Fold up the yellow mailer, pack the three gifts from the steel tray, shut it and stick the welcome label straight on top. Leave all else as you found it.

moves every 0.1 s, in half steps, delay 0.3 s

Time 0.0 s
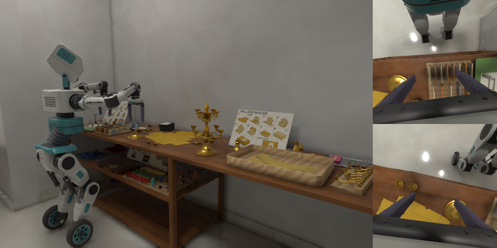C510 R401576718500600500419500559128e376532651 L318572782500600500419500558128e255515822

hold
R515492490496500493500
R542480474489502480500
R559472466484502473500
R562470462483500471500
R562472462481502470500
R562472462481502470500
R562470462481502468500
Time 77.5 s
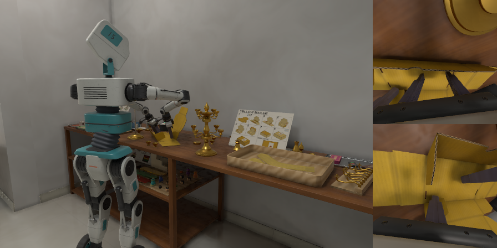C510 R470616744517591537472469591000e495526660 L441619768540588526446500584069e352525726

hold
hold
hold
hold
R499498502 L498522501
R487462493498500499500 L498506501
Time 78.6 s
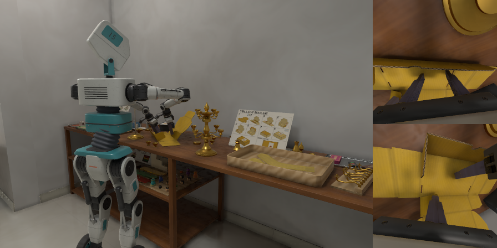C510 R468606745517591537469470590000e495522660 L440616768539588525446500584069e351524726

R479470476487466488508 L456428441498506506500
R477480477485468488512 L451440427498508508500
R474488481485468488500 L448450424498508508500
R472494482487466488507 L442460423498510508500e454440492
R474496483487466488500 L435470423497512510500e455446490
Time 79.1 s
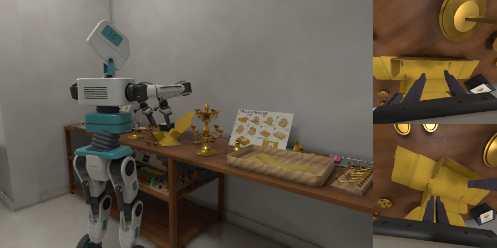C510 R462591736517593532438485577010e497510658 L429592756538590524450498587060e337498730

R471496484485468488517 L429478425497514512500e453454490
R473496485485468488500 L421488430496514514500e451464491
R471498486485468488505 L416496432496516514500e451472491
R471498486485468488500 L416500434496516514500e451476491
R470500490487468488504 L413500436496516515500e451478489
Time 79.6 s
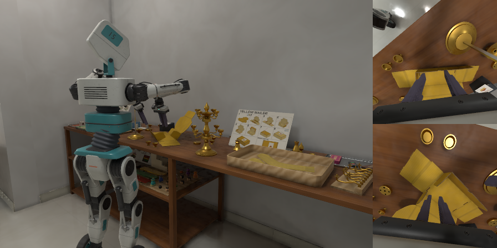C510 R455589732518595525418501558023e494508661 L413584738533592519460495591060e326486728

R469502494487468488500 L410502441496518515500e449482489
R464506497485468488500 L406504450496518515497e443486487
R459508506485468488500 L400504465496518515500e428506491
R456510511487468488505 L395504481497520518495e410528495
R455512513487468488500 L393506497497520518500e403542491
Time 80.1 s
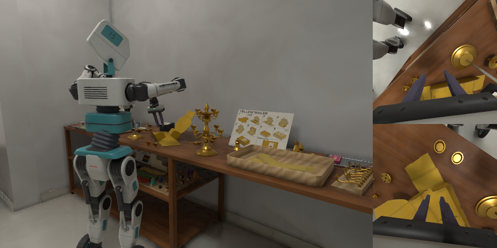C510 R446589729523596518405518526032e486505671 L388584720523596512476493597060e309479724

R457514515487468488500 L395508507497520518497e398552486
R460518516487468488500 L395508514497520518500e402558478
R465524514487468488500 L396508518497518518500e409554470
R476530512487468488500 L400506517498518516500e415554463
R484532512488472491503 L410506513498516514500e430546461
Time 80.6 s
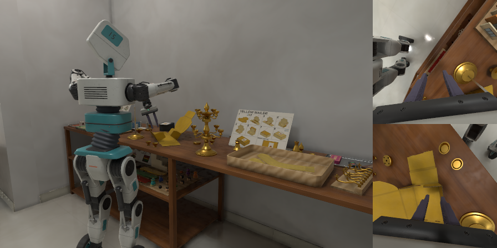C510 R435592732529595513405530496037e475505680 L362585719512599508494493600052e288487722

R492522508493482494500 L444504508499510510500e461522475
L481502503498504506497e489510495
Le501498502
hold
hold
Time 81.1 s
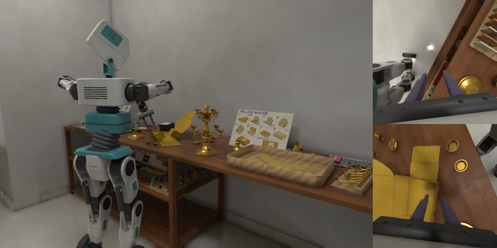C510 R430599735534593511411536471040e464509686 L342587723502600505508495600052e268500713

hold
hold
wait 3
R499498498
hold
hold
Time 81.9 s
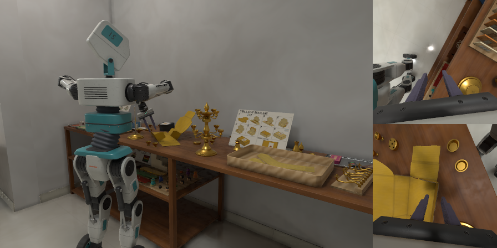C510 R430599735534593511411536472040e464509686 L342587723502600505508495600049e268500713

hold
R512526503
R521550506
R522554504 L500500500
R515542504
R510524503
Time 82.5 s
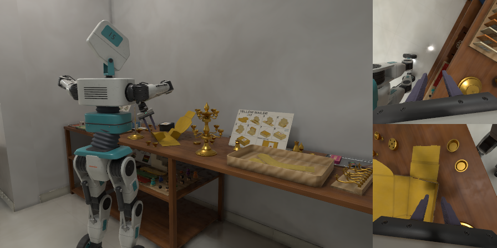C510 R432602735534593511411536472040e465512686 L342587723502600505508495600049e268500714

hold
hold
R500500500500500500460
hold
hold
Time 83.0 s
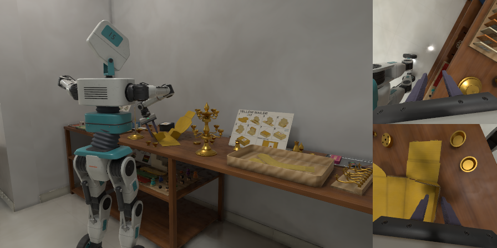C510 R435610736534593511411536472040e466516686 L342587723502600504508495600049e268500713

hold
hold
hold
hold
hold
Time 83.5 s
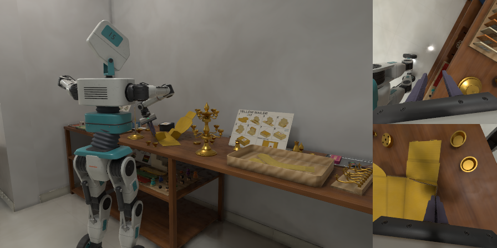C510 R435610736534593511411536472002e466516686 L342587723502600504508495600049e268500713

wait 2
R503496503497500512500e519494492
R508494500494500521500
R514496487496500515500
R514502469
R517500453
R523500438
R529500431e544486468
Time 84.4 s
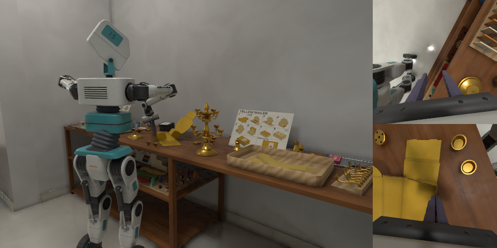C510 R437609733525596509408526470002e473515682 L342587723502600504508495600049e268499714

R529500429e542484466 Le498504499
R527500430
R525502430
R526498432
R529500431
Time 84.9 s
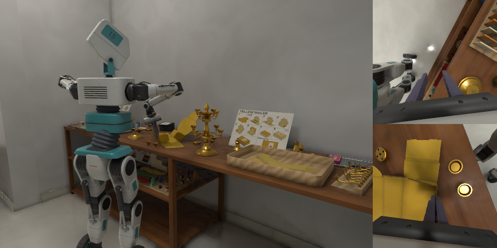C510 R444609715525596509408526470002e485512672 L342587723502600504508496600049e268500714

R527502430
R526502434
R520500447
R517500461e517494474
R508500479
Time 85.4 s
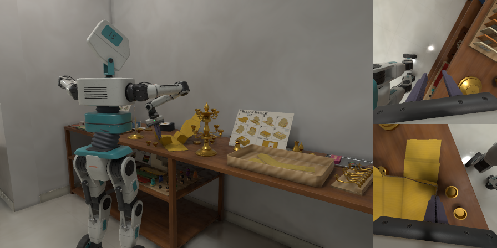C510 R451609696525596509408526470002e495511660 L342587723502600504508495600049e268500713

R502500494498500499524
hold
hold
hold
hold
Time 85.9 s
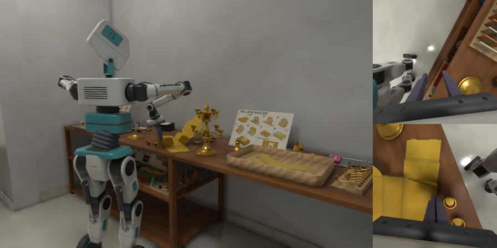C510 R453609691525596508408526470002e497510657 L342587723502600504508495600049e268500714

hold
R500494500499500502506
R490458499501498502500
R480422499501494504529
R479422509501484511500
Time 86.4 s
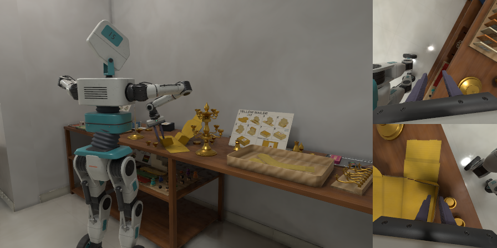C510 R453609691525597508408526470033e497510657 L342587723502600504508495600049e268500714

R485444519501476519537
R488458524501474521500
R490466524501474519500
R493482517501484513500e508492477
hold
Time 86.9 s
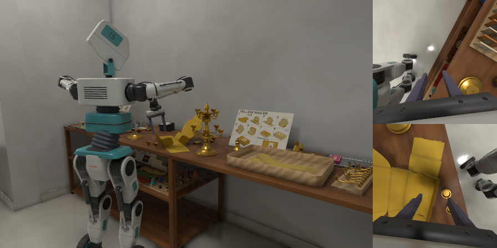C510 R449593693513598512411517458090e501503650 L342587723502600504508495600049e268500714

R500500500
hold
hold
hold
B500500497
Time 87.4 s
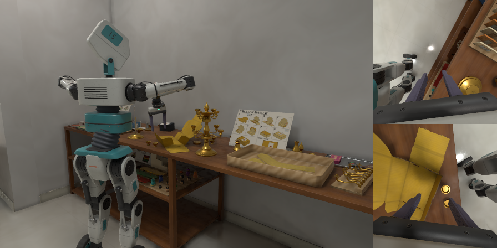C510 R448589696505599513414511450090e503502644 L342587723502600504508495600049e268500714

B500500490
B500500480
B500500469
L502500501 B500500458
R502500499 B500500449
B500500441
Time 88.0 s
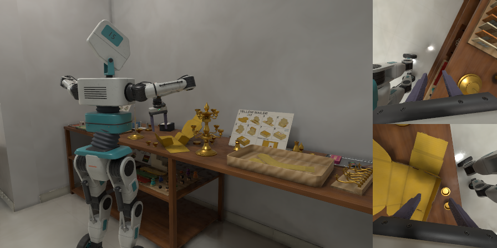C510 R451589692505599513411511455090e504502637 L347587724502600504513495599049e273500719

B500500434
B500500429
B500500425
L502500501 B500500422
B500500421
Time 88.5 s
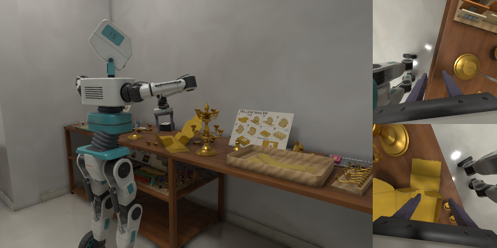C510 R464589674508599511404511474090e504502613 L368587727503600504533495594049e292500735

B500500422
B500500424
B500500427
B500500432
B500500438
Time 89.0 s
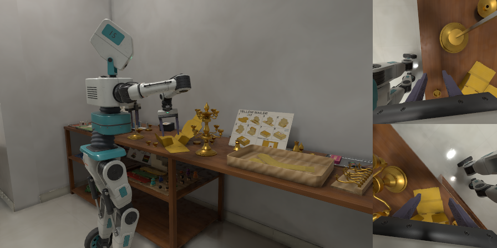C510 R475589641511599509401511506090e492502568 L401587722504600503561496579049e335500755

L498500499 B500500446
B500500455
B500500465
R499500502 B500500475
L499500502 B500500486
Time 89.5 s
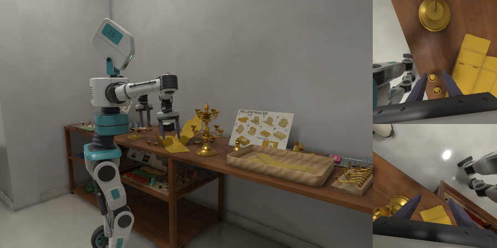C510 R476589620513599506404511526090e479502546 L421587714504600502576496564049e361500760

R499500502
L498500501
hold
hold
hold
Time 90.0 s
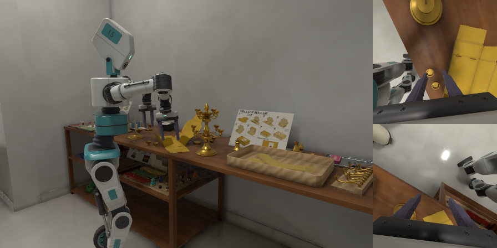C510 R475589613513599505406511532090e472502537 L426587711504600502580495559049e372500760

R491498541498490499500
R484496583498480501500
R482496601498478501500
R482496599498478501500e524488604 L501502502
R481496594498476501500 L513506507501508498500
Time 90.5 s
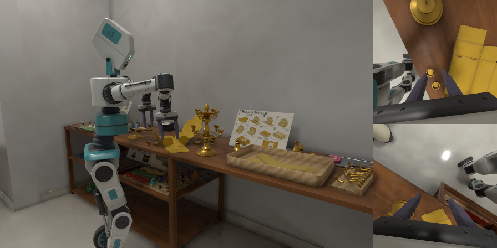C510 R474589622512599505404511525090e476501547 L426587711505600502580495559049e371500760

R481494596498476501500 L525514515503514497500
R483496597498478501500 L532518519503516497500
R489496598498478501503 L532516519503518497500
R499500597498478501500e491508591 L530516518503518495500
R512504594499476502509e486512583 L530516518503518495497
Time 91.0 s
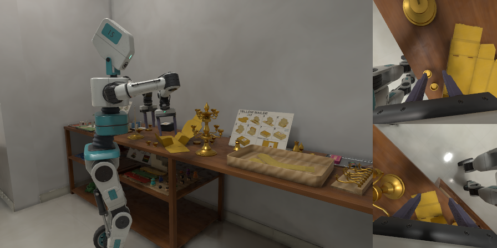C510 R469588646510599504401510506090e480500570 L430589713506600503584494554049e372500760

R529508593500476500500 L532516519503518495500
R541512589500478500513 L533516517503516495500
R544518584498478499500 L530516518503516495500
R544522578498480499500 L527514515501516496500
R537526555500484500500 L516508510
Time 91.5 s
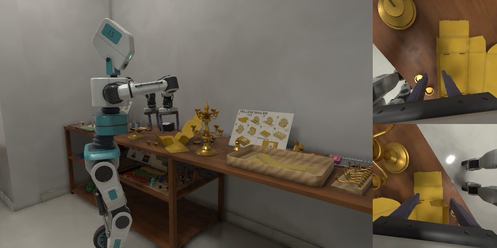C510 R472589672507600503402508484103e478503595 L438593718510599504592489538046e376502760

R529526532501490498500 L505502503501502498500
R517518513
R507506504
L500500500
hold
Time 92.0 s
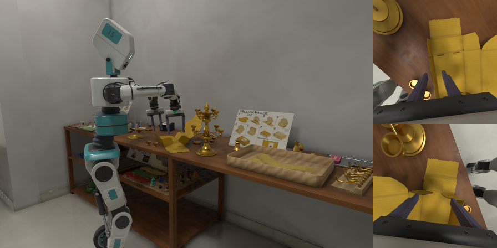C510 R481595687506600501405506470103e471513613 L443596721513599504594486530046e377503760

hold
hold
R502518501 L504528501499500502500
R504534501500498500486 L507554504499500504500e521530499
R500532500 L507554504498500506500
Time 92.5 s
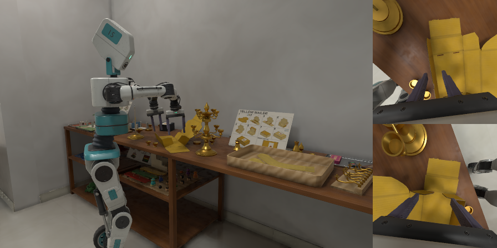C510 R482595687507600502405507470103e471513612 L443596721513599504594486530046e377503760

R496520499500500500471e500500500 L505536503499500504500
R490510497e501494498 L506526502499500504500
R491510496500500500484e503500497 L506526502
R490512497e503504497 L504518501
R492510498499500502488e501508498 L500506500499500502500
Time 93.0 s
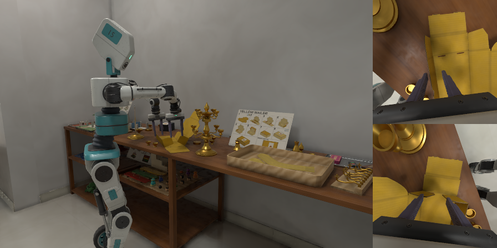C510 R481601687507600502405507469074e471515613 L444606721509599504595490530046e382508759

R488514497498500506500 L500500500499500504500
R492512498498500508495 L504498501496500507500
R490514497497500510500 L505500503496500509500
R492514498497500510500 L504500501498500508500
L502500501499500504500
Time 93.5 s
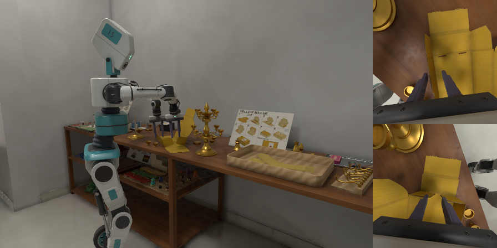C510 R479602686505600502405505469038e471517613 L445609722505600502595494531046e386509758

R495514497497500503500
hold
L500500500500500500460
R496514499 L500500500500500500460
L502500501500500500460
